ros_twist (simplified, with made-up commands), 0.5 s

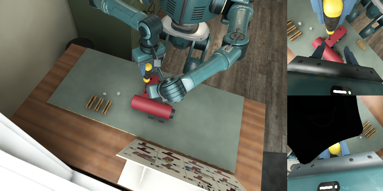R 487 -48 220, 1 0 -100, 77 -64 1, 28. L 518 7 170, -49 -36 -79, -60 80 0, 60. Base. Camera 973 99 839, -51 -16 -85, -36 93 3

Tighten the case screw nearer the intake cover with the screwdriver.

right_twist: {linear: {x: -0.001, y: 0.000, z: 0.000}, angular: {x: 0.00, y: 0.00, z: -0.16}}
right_gripper: {position: 0.019}
left_twist: {linear: {x: 0.000, y: 0.000, z: 0.000}, angular: {x: 0.00, y: 0.00, z: 0.00}}
left_gripper: {position: 0.060}
cmd_vel: {linear: {x: 0.000, y: 0.000}, angular: {z: 0.000}}
